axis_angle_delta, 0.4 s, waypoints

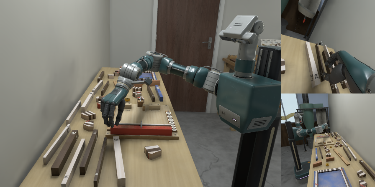R 596 -38 924, 13 20 -97, 75 62 23, 24, tips 15 28 124, 24 67 125, 6 67 125, -10 40 66, -21 39 59. Base. Camera 770 761 1316, -31 -90 -32, -95 32 3

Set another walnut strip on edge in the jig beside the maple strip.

position: -0.1 0.0 0.1; rotation: 0.79 -0.60 0.15 0.1; thumb: 0.0 0.1 0.0; index: 0.0 -0.1 0.0; middle: 0.0 0.0 0.0; ring: 0.0 0.0 0.0; little: 0.0 0.0 0.0
base: 2.5 4.3 -3.2
